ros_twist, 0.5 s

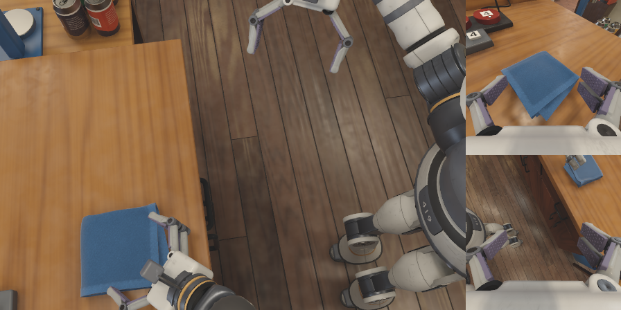R 344 -218 1159, 27 50 -82, 90 -43 3, 120. L 639 23 1021, 61 -58 -53, -64 -76 11, 120. Camera 502 186 1769, -6 -39 -92, -99 15 0

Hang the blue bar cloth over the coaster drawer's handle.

right_twist: {linear: {x: 0.000, y: 0.000, z: 0.000}, angular: {x: 0.00, y: 0.00, z: 0.00}}
right_gripper: {position: 0.120}
left_twist: {linear: {x: 0.004, y: -0.006, z: -0.014}, angular: {x: 0.00, y: 0.00, z: 0.00}}
left_gripper: {position: 0.120}
